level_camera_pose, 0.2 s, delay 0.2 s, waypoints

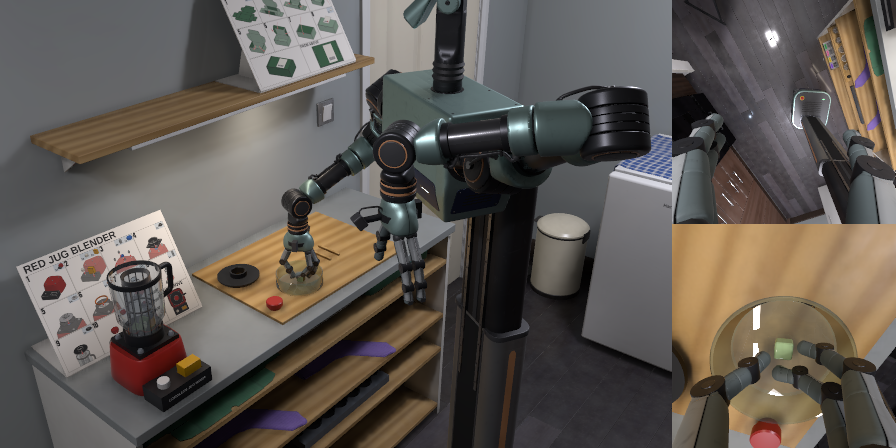R -126 1117 1825, 0 100 0, 97 0 -24, 15, tips 0 -24 146, 12 22 146, -12 -6 136. L 93 651 1065, 0 100 0, -35 0 94, 126, tips 0 75 145, 12 -74 147, -12 -74 147. Base. Camera 1158, -1 46 89, 100 2 0
R469779706500600500597500476015t500500500i500500500m500500500 L523663516500600500465500594126t500500500i500500500m500500500 B500500500

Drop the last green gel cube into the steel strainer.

R469781706500600500597500476012t500503500i500497500
